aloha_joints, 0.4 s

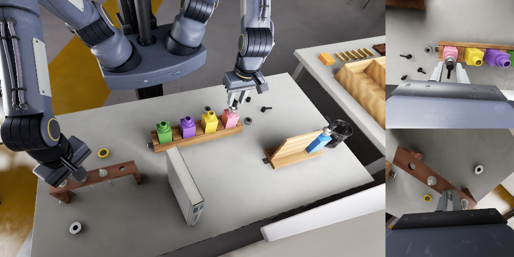R joints 3 38 -22 83 -7 55 -50, 514 -375 134, 0 0 -100, 55 -83 0, 11. L joints -16 33 -8 99 -20 53 12, 474 154 163, 0 0 -100, -18 -98 0, 32. Torso joints 540. Base. Camera 826 -215 693, -48 28 -83, 44 90 5
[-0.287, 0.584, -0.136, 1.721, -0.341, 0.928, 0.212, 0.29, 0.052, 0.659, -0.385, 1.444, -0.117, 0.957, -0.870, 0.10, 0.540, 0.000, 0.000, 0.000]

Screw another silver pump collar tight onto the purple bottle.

[-0.193, 0.505, -0.074, 1.677, -0.366, 1.033, -0.137, 0.41, -0.009, 0.545, -0.389, 1.351, -0.145, 1.171, -0.851, 0.06, 0.540, 0.000, 0.000, 0.000]
